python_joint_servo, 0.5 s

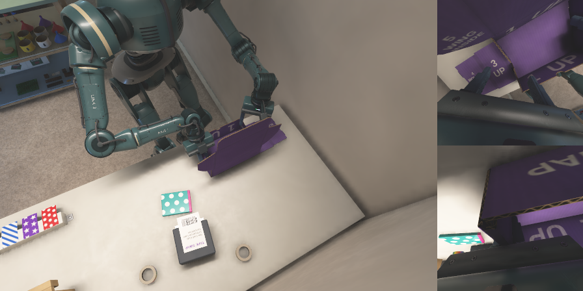R joints 45 36 -79 108 20 -86 92, 456 -154 29, 49 -16 -86, 32 95 0, 9. L joints 44 11 -38 86 40 -106 -18, 506 70 119, 6 -14 -99, -87 -50 2, 80. Torso joints 391. Base. Camera 736 -440 915, -29 38 -88, 74 67 4
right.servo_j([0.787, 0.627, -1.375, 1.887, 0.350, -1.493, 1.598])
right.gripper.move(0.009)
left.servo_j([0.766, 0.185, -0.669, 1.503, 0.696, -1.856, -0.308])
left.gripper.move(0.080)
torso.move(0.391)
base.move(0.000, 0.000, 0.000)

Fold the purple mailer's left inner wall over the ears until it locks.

right.servo_j([0.747, 0.837, -1.383, 2.029, 0.345, -1.417, 1.609])
right.gripper.move(0.007)
left.servo_j([0.641, 0.100, -0.597, 1.578, 0.494, -1.862, 0.250])
left.gripper.move(0.077)
torso.move(0.390)
base.move(0.000, 0.000, 0.001)
